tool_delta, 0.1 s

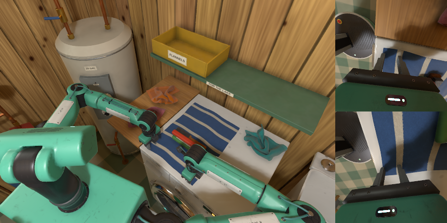R 89 886 363, 0 100 0, 65 0 76, 36. L -112 886 546, 0 100 0, 65 0 76, 36. Base. Camera 899, -2 75 66, 100 3 0

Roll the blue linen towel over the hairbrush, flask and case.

R500500503500500499495 L500500503499500500496 B500500500
